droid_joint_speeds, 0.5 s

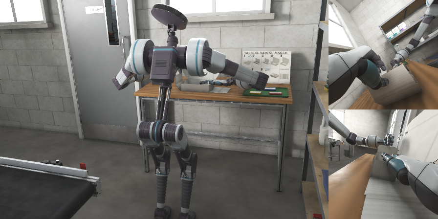R joints 81 46 -66 80 138 -62 -65, 704 -128 804, -29 54 -79, 28 84 47, 34, tips 73 128 91, 38 178 119, 6 187 129. L joints 73 44 -39 79 141 -72 -82, 754 172 952, 1 -77 -64, -1 64 -77, 28, tips 21 -34 154, 29 -82 155, 6 -83 154. Torso joints 414. Base. Camera -1723 -639 1519, 88 34 -33, 34 -94 -5

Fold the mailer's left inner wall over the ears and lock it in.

[0.01, 0.00, 0.00, 0.01, 0.00, 0.00, 0.01, 0.70, 0.000, 0.000, 0.000, 0.000, 0.000, 0.000, 0.000, 0.005, -0.005, -0.01, 0.02, 0.02, -0.30, 0.04, -0.31, -0.20, 0.76, 0.000, -0.002, 0.000, 0.000, 0.000, 0.000, 0.000, 0.000, 0.000, -0.003, 0.000, 0.000, 0.000]
